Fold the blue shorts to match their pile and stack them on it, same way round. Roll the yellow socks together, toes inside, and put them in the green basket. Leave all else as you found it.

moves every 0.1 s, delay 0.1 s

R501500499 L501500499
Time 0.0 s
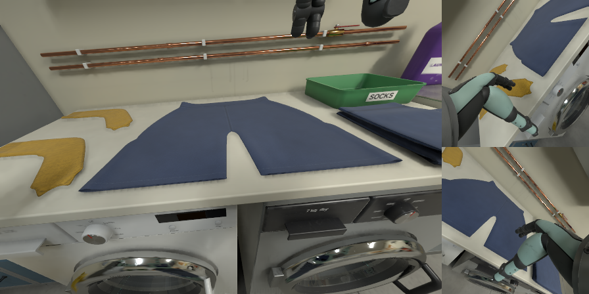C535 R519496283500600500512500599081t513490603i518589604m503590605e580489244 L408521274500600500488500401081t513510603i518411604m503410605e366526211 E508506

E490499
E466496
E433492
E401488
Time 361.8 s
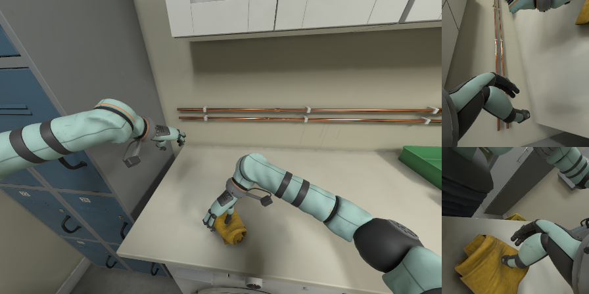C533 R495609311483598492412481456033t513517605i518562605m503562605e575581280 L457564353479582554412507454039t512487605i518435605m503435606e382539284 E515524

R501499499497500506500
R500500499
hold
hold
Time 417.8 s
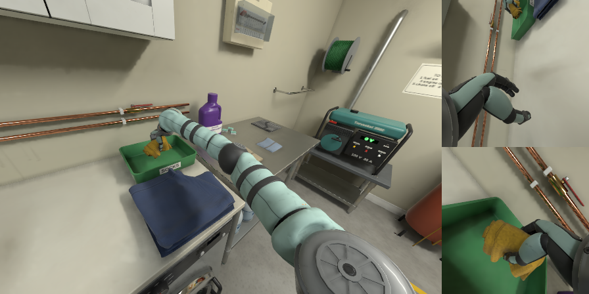C531 R437599397495600505426493567022t512523605i518557606m503558606e515561335 L376577256457590503506506400044t513489604i517432605m503432605e387541158 E458524

R500522501
R500521500
R501519499
R501516499
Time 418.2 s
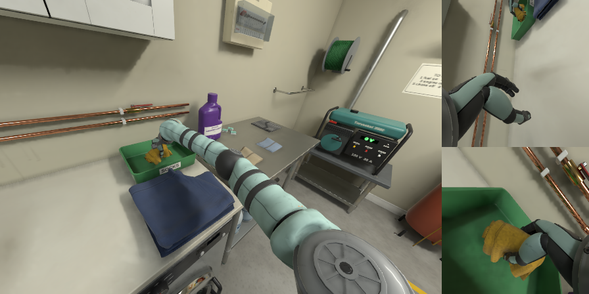C531 R437607397495600505426493567022t512523605i518557606m503558606e515566334 L376577256457590503506506400044t513489604i517432605m503432605e387541158 E458524

R501515500
R501512500
R501509499
hold
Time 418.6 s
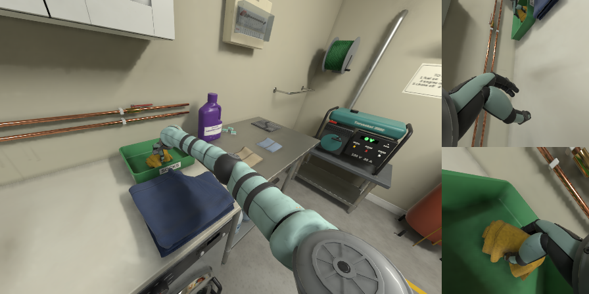C531 R437613397495600505426493567022t512523605i518557606m503558606e514568334 L376577256457590503506506400044t513489604i517432605m503432605e387541158 E458524

R501501499
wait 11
Rt501501500
R501500499t501498500i500501500m500501500
Rt501495500i500503500m500503500
Rt501495500i500504500m500504500
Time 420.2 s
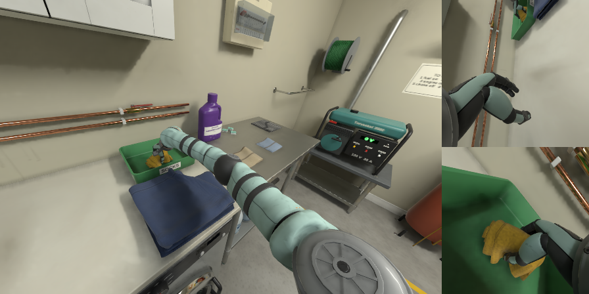C531 R437613397495600505426493567026t512520605i518559606m503559606e514569334 L376577256457590503506506400044t513489604i517432605m503432605e387541158 E458524

Rt500496499i500503499
Ri500502499m501502499
hold
Rt500499500
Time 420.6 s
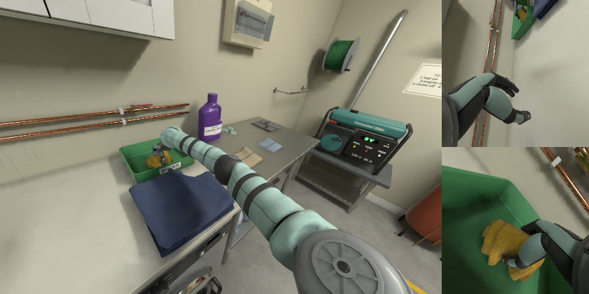C531 R437613397495600505426493567034t512516604i518562605m504562605e514569334 L376577256457590503506506400044t513489604i517432605m503432605e387541158 E458524

R501500499t501497499i500502500m500501500
R501501499t501498500
Rt500496500i500503500m500503500
Rt500499500i500501500m500502500
R501501499t500497500i500504500m500505500
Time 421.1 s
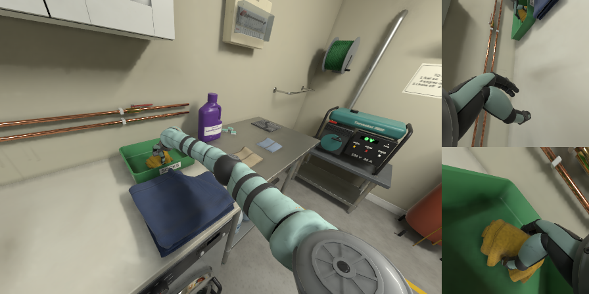C531 R437613397495600505426493567039t513513604i518564605m504564605e514569334 L376577256457590503506506400044t513489604i517432605m503432605e387541158 E458524

hold
hold
Rm499500500
Rt500498500i500503500m500502500
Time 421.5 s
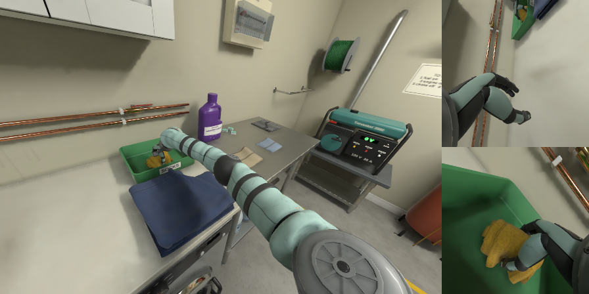C531 R437614397495600505426493567046t513510604i518569605m503569605e514569333 L376577256457590503506506400044t513489604i517432605m503432605e387541158 E458524

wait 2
Ri500500501m500500501
Rt500497500i500502500m500503500
Ri500502500
hold
Rt500500501i499500500m500499500
Rt500497500i500503500m500502500
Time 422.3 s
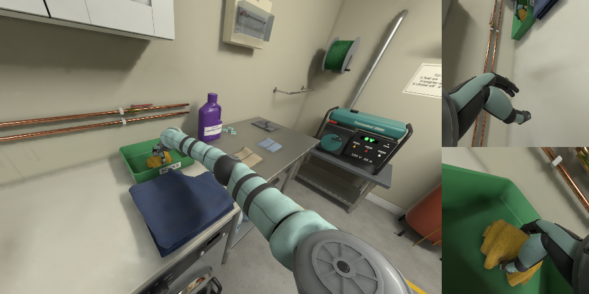C531 R437614397495600505426493567053t513506605i517572605m504572605e514569333 L376577256457590503506506400044t513489604i517432605m503432605e387541158 E458524

hold
hold
Rt500499500i501500500
Rt500497500i500503500m500503500
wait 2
Rt501500500i500499500m500500501
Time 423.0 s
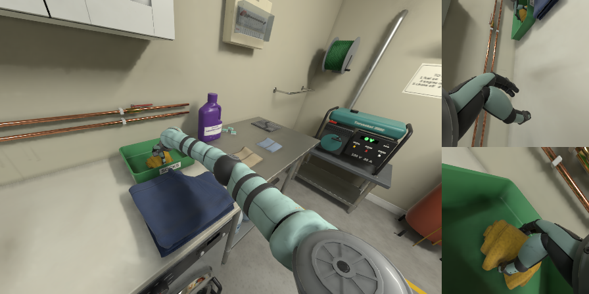C531 R437614397495600505426493567062t513502604i518576605m504577605e514569333 L376577256457590503506506400044t513489604i517432605m503432605e387541158 E458524

Rt500498500i500502500m500503500
hold
hold
Ri500501500m500499500
Rt500497500i500503500m500502500
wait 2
Rt500500501i500499500
Rt500498500i500502500m500503500
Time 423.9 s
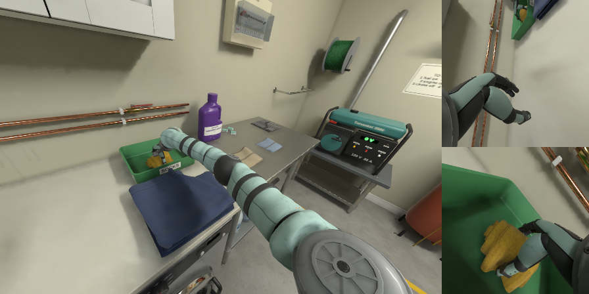C531 R437614397495600505426493567074t512496604i518583605m503583605e514569333 L376577256457590503506506400044t513489604i517432605m503432605e387541158 E458524

Rt500498500
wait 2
Rt500497500i500503500m500503500
hold
Rm500502500
hold
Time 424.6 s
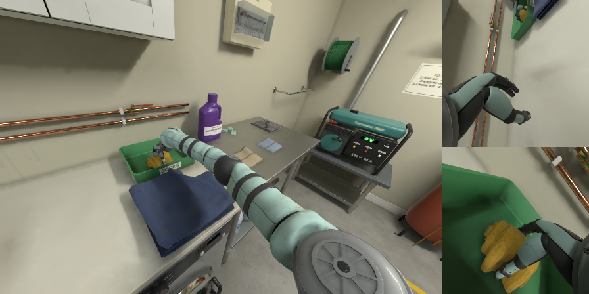C531 R437614397495600505426493567081t512493604i518586605m503586605e514569333 L376577256457590503506506400044t513489604i517432605m503432605e387541158 E458524

Rt500498499i500501499m500502500
Rt500499500i499500500m500501500
Rt500497499i500503499m500504500
R501499499m500503500
hold
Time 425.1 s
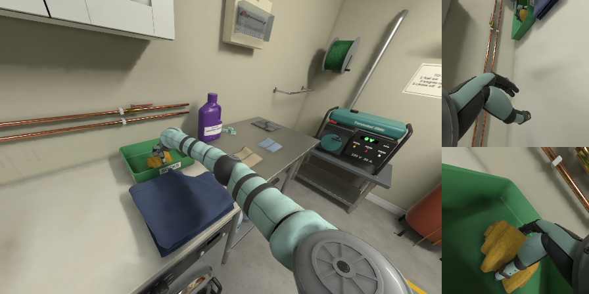C531 R437614397495600505426493567081t512491604i518589604m503589605e514569333 L376577256457590503506506400044t513489604i517432605m503432605e387541158 E458524

hold
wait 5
R501496500
R501491500
R501485499
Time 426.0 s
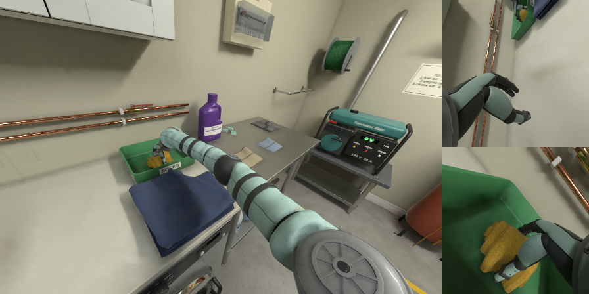C531 R437612397495600505426493567081t512490603i518589604m503590605e514568334 L376577256457590503506506400044t513489604i517432605m503432605e387541158 E458524

R501482499
R501481499
R501481499
R501481499
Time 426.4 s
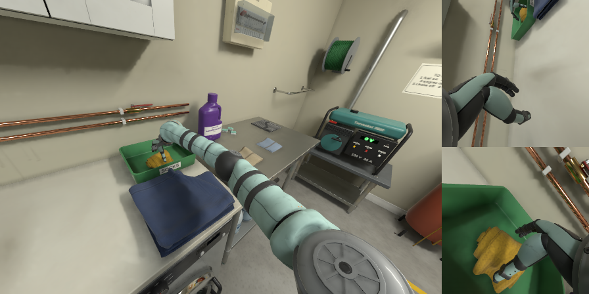C531 R437604397495600505426493567081t512490603i518589604m503590605e515564335 L376577256457590503506506400044t513489604i517432605m503432605e387541158 E458524

R502481498
R505482496e508490504
R507483494e512491506
R508483492
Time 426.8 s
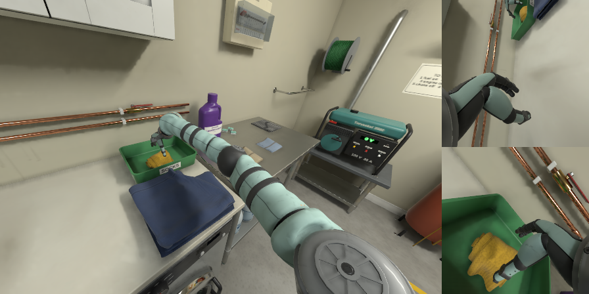C531 R438597396495600505426493567081t512490603i518589604m503590605e518561337 L376577256457590503506506400044t513489604i517432605m503432605e387541158 E458524

R508485491
R507488492
R505491494
R503495497
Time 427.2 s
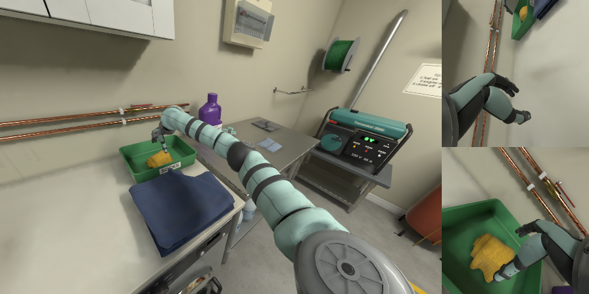C531 R441590393495600505426493567081t512490603i518589604m503590605e524559338 L376577256457590503506506400044t513489604i517432605m503432605e387541158 E458524

hold
hold
R504495496 L502499498t500501500i500499500m500499500
R507490493 L503498497t500503500i500497500m500498500
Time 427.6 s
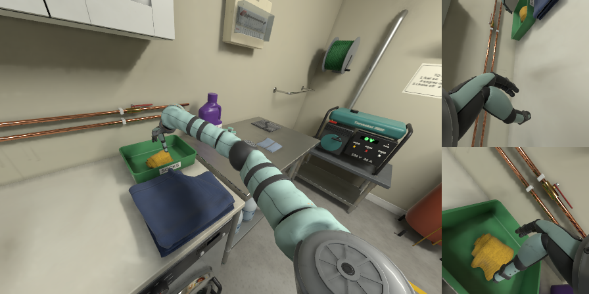C531 R441589392495600505426493567081t512490603i518589604m503590605e525558339 L376577256457590503506506400044t513489604i517432605m503432605e387541158 E458524

R510486490500501501500 L504496496500500499500
R512482488 L504495495500499499500m500498500
R516479486500501501500 L504495494500499499500t500503500i500497500m500497500
R519477484 L505495494i500498500
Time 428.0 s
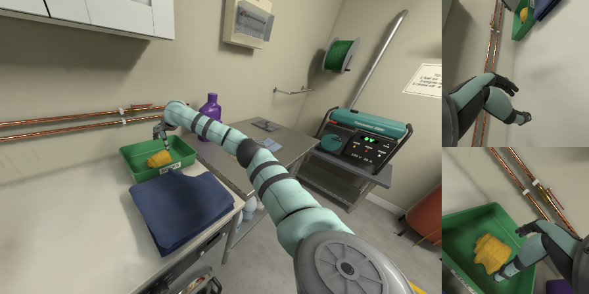C531 R447581387493600506427491568081t512490603i518589604m503590605e533555340 L378575254458591503507506400050t513492604i518429605m503430605e388539156 E458524

R522477481501502500500 L506494494500499499500t500505500i500496500m500495500
R525478479501502501500 L506494494501499498500t500502500i500498500m500498500
R527480479500502501500 L506494493t500505500i500495500m500495500
R529481478499503500500 L505494493500499499500t500502500i500498500m500498500
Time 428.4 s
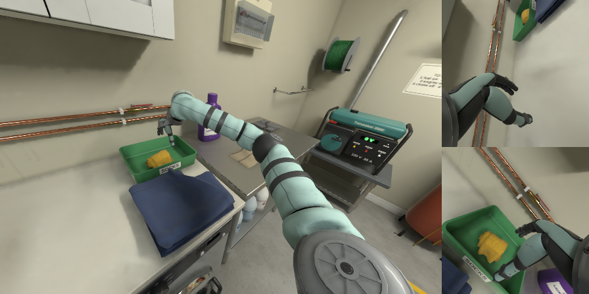C531 R455572380492599508429489569081t512490603i518589604m503590605e546551341 L380573252460592503508507401056t513495604i518426605m503426605e390537154 E458524

R530482479500504500500 L505494494500499499500t500506500i500494500m500494500
R531484480500503500500 L506494494500500499500t500503500i500498500m500498500
R534485480500503500500 L505494493500500499500t500506500i500494500m500494500
R536486480500504500500 L505494494500499498500t500503500i500498500m500498500
